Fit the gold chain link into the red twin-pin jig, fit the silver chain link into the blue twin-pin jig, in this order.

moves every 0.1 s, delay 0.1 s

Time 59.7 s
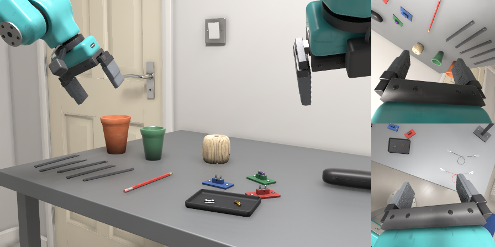C509 R548510377522572566598487482094 L453522487548585524415537537094

hold
L502500499
L504500498
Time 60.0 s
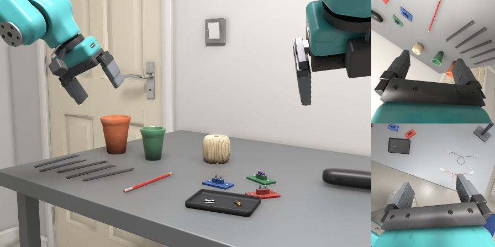C509 R548510377522572566598487482094 L453522487548585524415537537094

L510501495499500501500
L518503491499500501495
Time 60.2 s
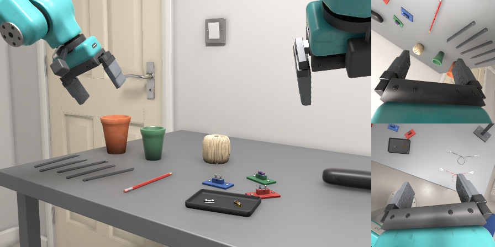C509 R548510377522572566598487482094 L454522487547585524415537537094

L528505485498500501500
L535506482498499502491
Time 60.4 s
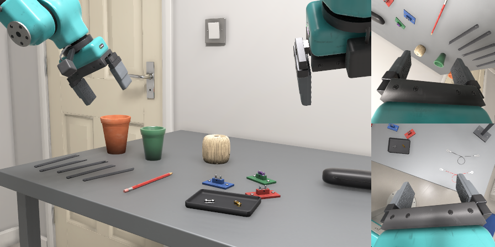C509 R548510377522572566598487482094 L459523484547585523415537537089

L541507479498498503500
L544509477497497503488
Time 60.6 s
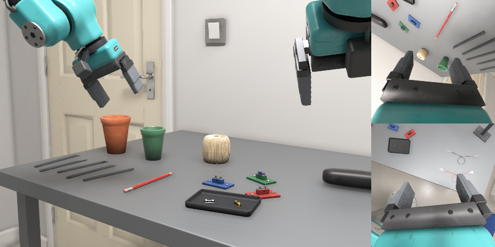C509 R548510377522572566598487482094 L467524480545587523413536535081

L545510476497497503500
L544511477497496504482
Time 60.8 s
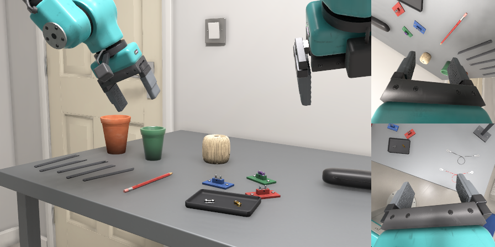C509 R548510377522572565597487482094 L477527475542588521412534532069

L544513477497494504500
L544514477496493504477
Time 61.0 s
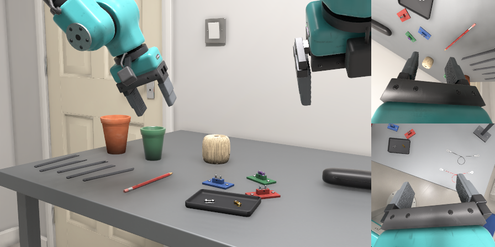C509 R548510377522572565597487482094 L487529471539590521410532528056

L543517478496491504500
L542519478496490505478
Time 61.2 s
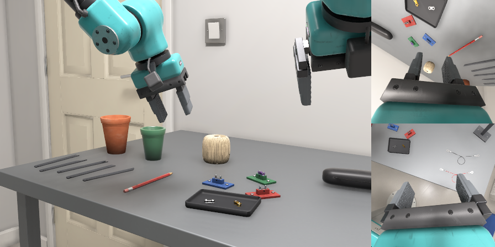C509 R548511377522572565597487482094 L497533466535592520407530522041

L540523479495488505500
L538525479494486505492
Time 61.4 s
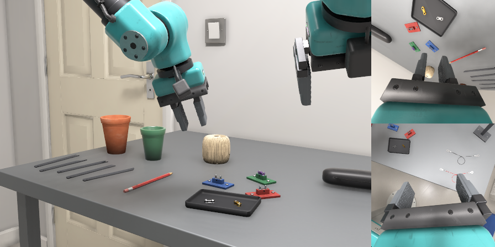C509 R548511377522572565597487482094 L506537461529594520405527513024

L534527482493485506500
L528528484493486506500
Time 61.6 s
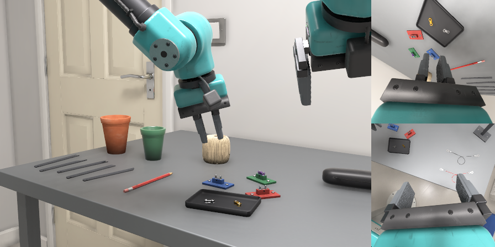C509 R548511377522572565597487482094 L514543457523596518403524501020

L522529487492486506500
L517528489492485507500
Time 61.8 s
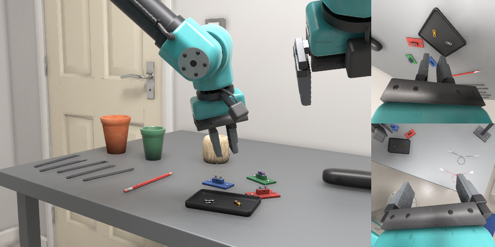C509 R548510377522572566597487482094 L519549454517597515402519489020

L512528492492486507500
L508529494492487507500
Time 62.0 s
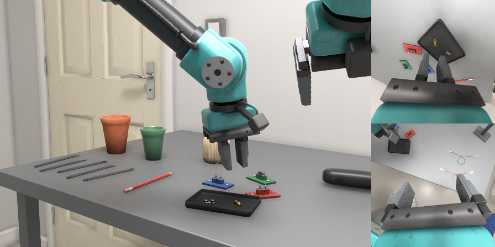C509 R548510377522572566597487482094 L523555452510599510404512477020

L505526496493488506500
L503520497494490505500
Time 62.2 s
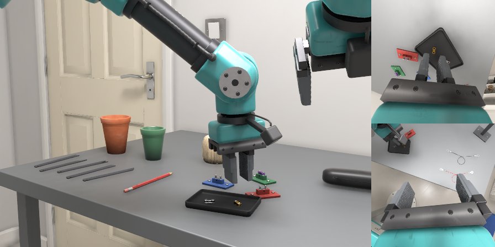C509 R548510377522572566597487482094 L524562451504600505406506467020

L501513499496494503500
L500508500498497502500
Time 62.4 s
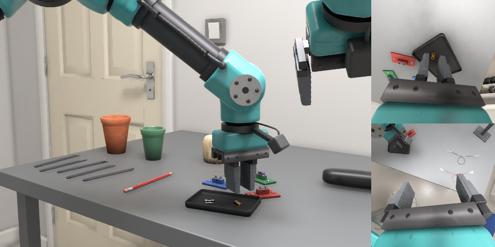C509 R548510377522572566597487482094 L525566450501600501408501460020

hold
L500501500
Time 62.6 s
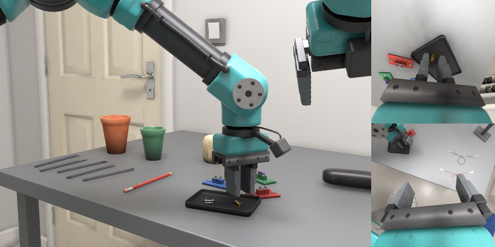C509 R548510377522572566598487482094 L525567450500600500409500459020

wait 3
L499501501
L499503502
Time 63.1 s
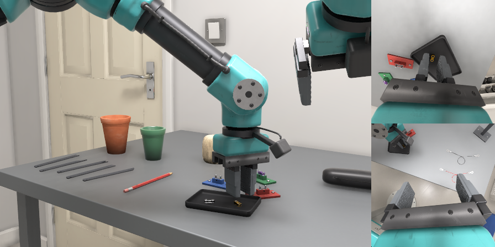C509 R548510377522572566598487482094 L525567450500600500409500459020

L499505503
L499505502500501500500
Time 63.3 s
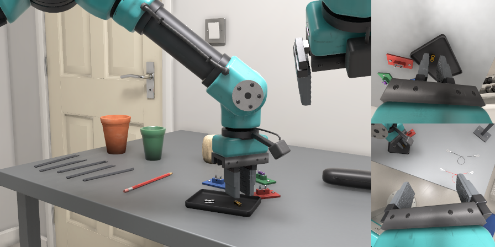C509 R548510377522572566598487482094 L524568451500600500409500459020

L499505502
L500505501500501500500
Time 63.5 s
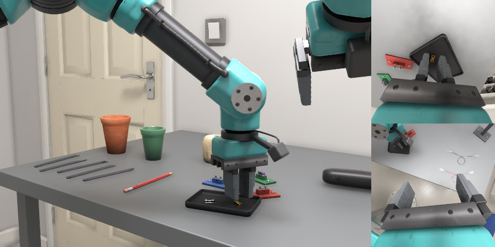C509 R548510377522572566598487482094 L524569451500600500408500460020

L500505501500501500500
L500505501500501500500
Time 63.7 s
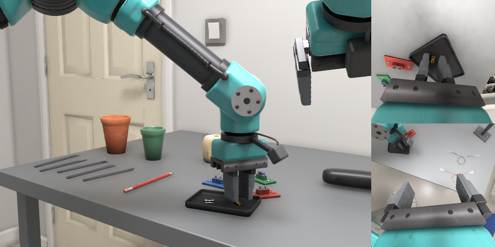C509 R548510377522572566598487482094 L524570451500600500408500460020

L500505501500501500500
L500504500
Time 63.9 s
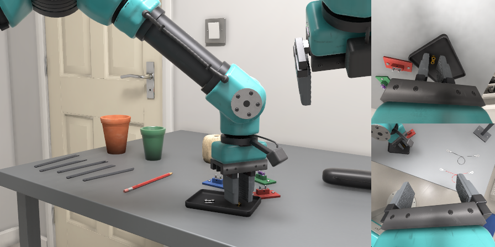C509 R548510377522572566598487482094 L524571452500600500408500461020

L500504500
L500504500
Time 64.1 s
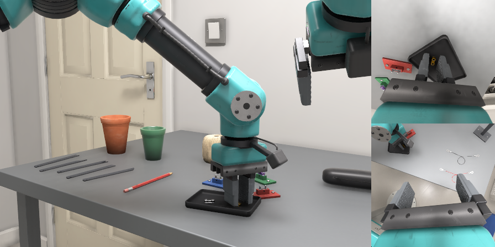C509 R548510377522572566598487482094 L524572452500600500408500461020

L500503500
L500502500
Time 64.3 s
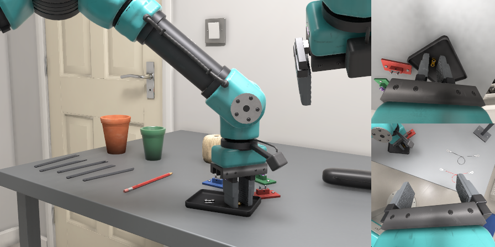C509 R548510377522572566598487482094 L524573452500600500408500461020

L500503500
L500503500
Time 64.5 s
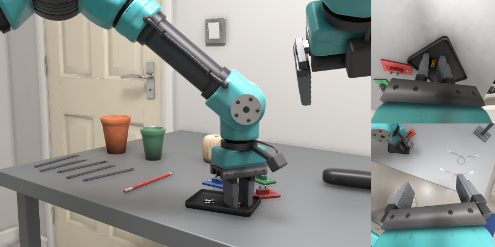C509 R548510377522572566598487482094 L524573452500600500408500461020

L500500500
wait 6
L500500499500500500480
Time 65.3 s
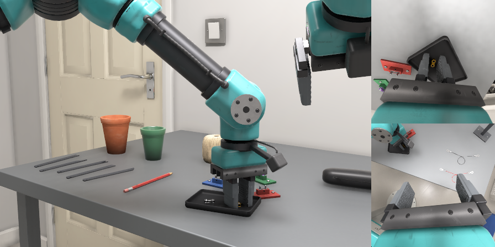C509 R548510377522572566598487482094 L524573452500600500408500461020

hold
L500500500
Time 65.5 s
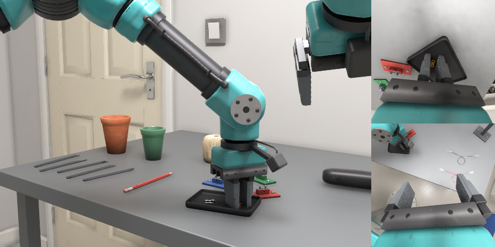C509 R548510377522572566598487482094 L524573451500600500408500461011

hold
L500499500
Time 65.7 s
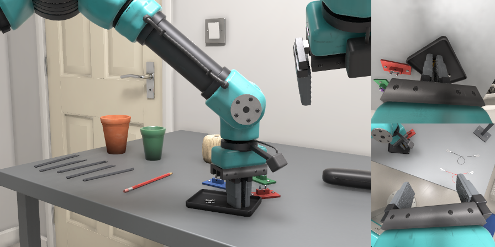C509 R548510377522572566598487482094 L524573451500600500408500461008

L500497500
L500494500500499500500
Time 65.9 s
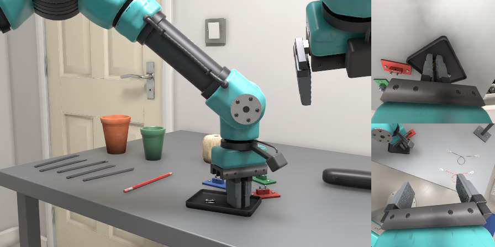C509 R548510377522572566598487482094 L524573451500600500408500461008

L501491501500495500500
L502489502500491500500
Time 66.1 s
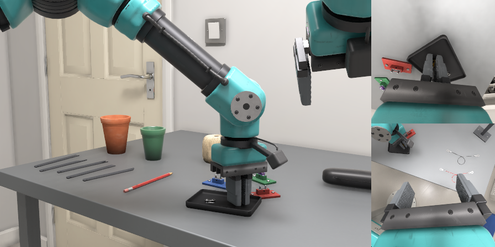C509 R548510377522572566598487482094 L524572451500600500408500460008

L503489504500487500500
L505489505500483500500
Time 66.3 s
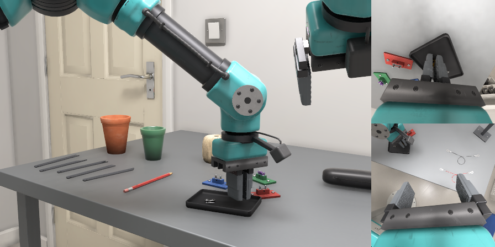C509 R548510377522572566598487482094 L524569452500600500412500453008

L506490506500482500500
L507491507500482500500
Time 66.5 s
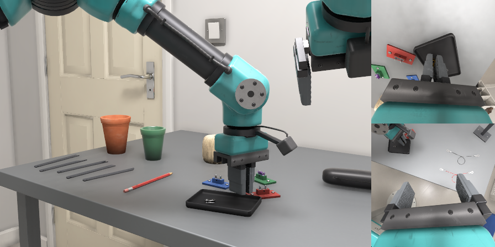C509 R548510377522572566598487482094 L526567453500600500419500441008

L508493508499482500500
L509494509499481500500
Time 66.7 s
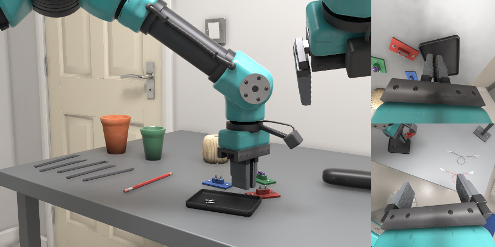C509 R548510377522572566598487482094 L527565455500600500428500430008

L509495509500481500500
L509495509500481500500
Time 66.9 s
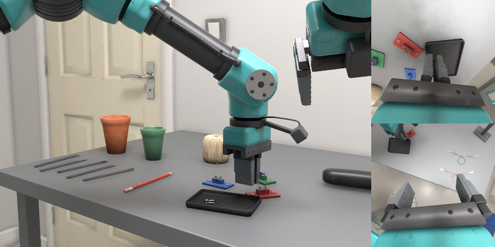C509 R548510377522572566598487482094 L529563457500600500439500421008

L509497509500482500500
L510498510500482500500
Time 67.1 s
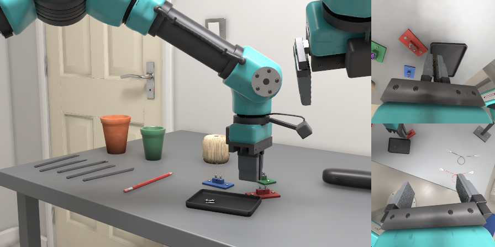C509 R548510377522572566598487482094 L531563459500600500451500413008

L509499510500482500500
L509501510500481500500
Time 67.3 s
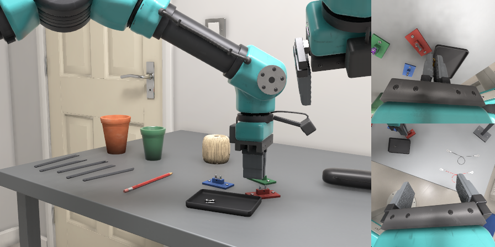C509 R548510377522572566598487482094 L534562462500600500467500406008

L509502509500481500500
L508503508500482500500
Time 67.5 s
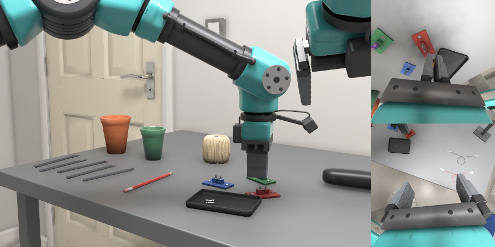C509 R548510377522572566598487482094 L535562463500600500478500402008

L507503507500482500500
L507504507500481500500
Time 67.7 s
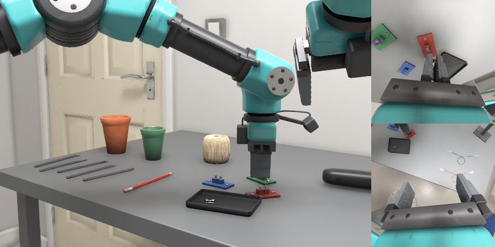C509 R548510377522572566598487482094 L537563465500600500491500400008

L505506505500482500500
L504507504500483500500
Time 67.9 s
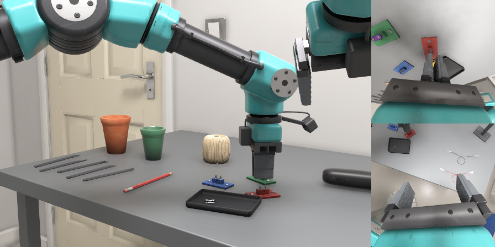C509 R548510377522572566598487482094 L538564467500600500506500400008

L503507503500484500500
L501506501500488500500
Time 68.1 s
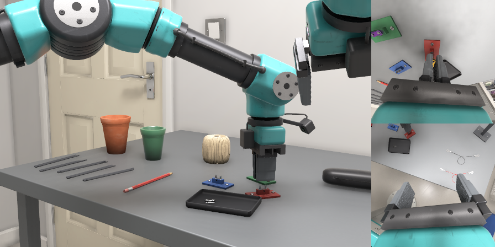C509 R548511377522572566598487482094 L539566467500600500519500402008

L501503501500492500500
L500502500500496500500
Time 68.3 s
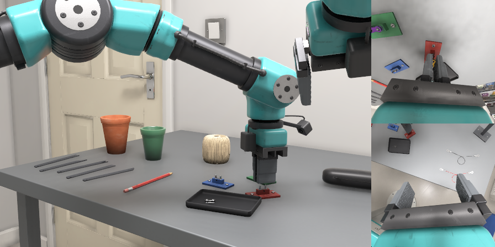C509 R548510377522572566598487482094 L539567467500600500527500404008

hold
L500500500
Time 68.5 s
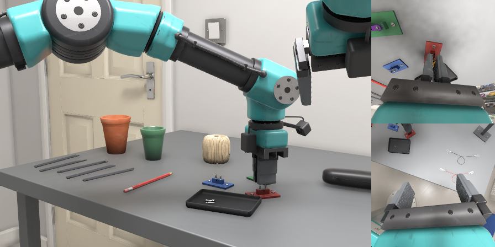C509 R548510377522572566598487482094 L539567467500600500529500404008

hold
hold
hold
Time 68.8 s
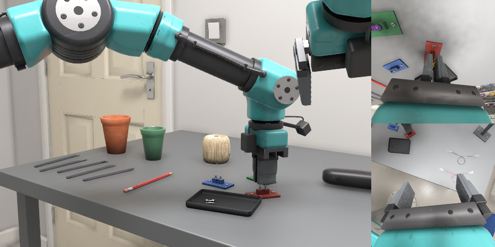C509 R548510377522572566598487482094 L539567468500600500529500404008

L500501501
L499503502500499500500
L499504502
